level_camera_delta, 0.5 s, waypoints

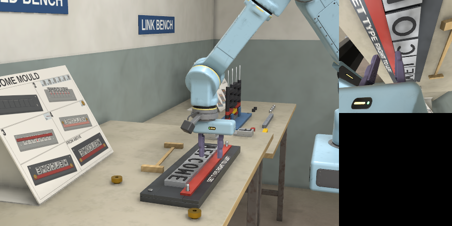R 89 323 1115, 0 100 0, -95 0 31, 36. Camera 383, 0 19 98, 100 0 0

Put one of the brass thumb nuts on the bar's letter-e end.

R445475481500411501500
